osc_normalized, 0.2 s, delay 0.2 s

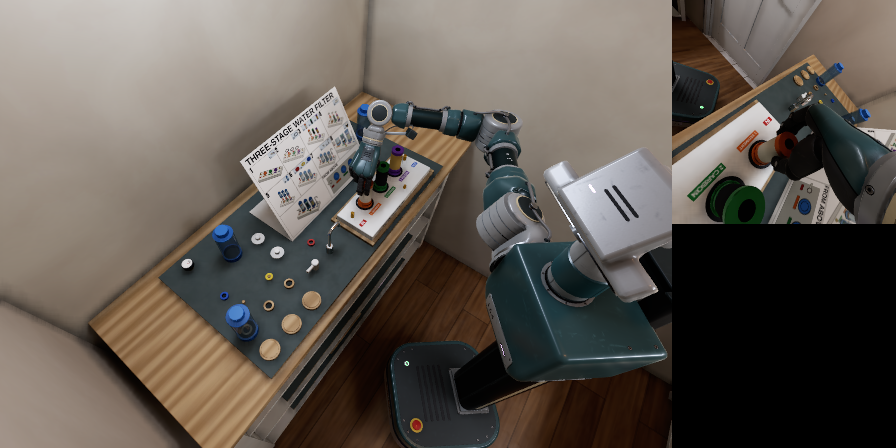R 302 -488 129, 1 0 -100, 42 91 0, 32, tips 14 23 124, 24 69 125, 6 70 125, -10 43 56, -22 41 51. Base. Camera 429 215 954, -2 -57 -82, -100 5 0

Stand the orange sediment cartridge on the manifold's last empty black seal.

[-0.002, 0.000, 0.001, 0.000, -0.013, -0.006, 0.27, -0.006, -0.014, 0.001, 0.000, 0.014, -0.006, 0.000, 0.020, 0.001, 0.000, 0.000, 0.000, 0.000, 0.000, 0.000, 0.000, 0.000, 0.000]
